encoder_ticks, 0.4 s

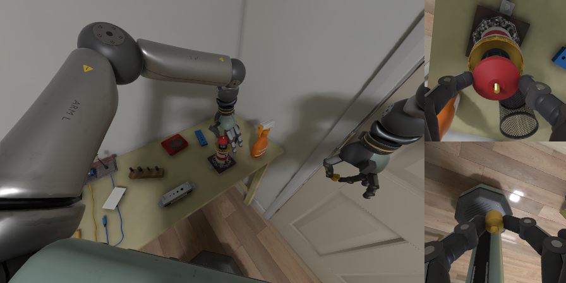R joints -24 130 27 124 -65 27 -100, 433 -340 234, 0 0 -100, -37 -93 0, 13, tips 0 -17 144, 23 78 146, 0 13 145, -23 77 145. L joints 115 7 -121 78 -68 29 38, 594 43 180, 0 0 -100, 53 85 0, 46, tips 0 33 145, 23 -79 145, 0 -30 147, -23 -79 145. Torso joints 800. Base. Head 10 46. Camera 134 13 639, 68 12 -72, 17 -98 0
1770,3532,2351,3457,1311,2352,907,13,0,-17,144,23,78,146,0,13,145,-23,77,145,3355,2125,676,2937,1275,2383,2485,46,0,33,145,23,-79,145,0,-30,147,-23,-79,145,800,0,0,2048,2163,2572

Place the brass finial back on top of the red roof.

1770,3532,2351,3458,1311,2353,908,0,0,-2,138,23,78,145,0,-10,134,-23,77,145,3354,2125,676,2938,1275,2383,2485,50,0,36,145,23,-79,145,0,-32,147,-23,-79,144,800,0,0,2048,2161,2571
